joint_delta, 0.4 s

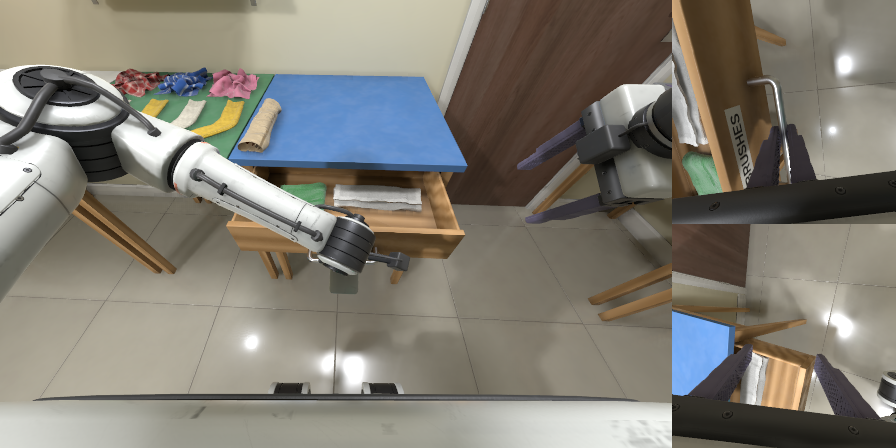R joints 92 80 -73 125 -97 89 138, 442 -347 901, 42 -2 -91, -91 4 -42, 91. L joints 95 6 -115 112 60 -72 23, 413 -18 700, 42 -2 -91, -91 4 -42, 12. Torso joints 219. Base. Head 0 52. Camera 145 0 1181, 62 0 -78, 0 -100 0

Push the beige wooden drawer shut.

R500499500498501500499500 L496508502419509535422489 B500500500 E501500
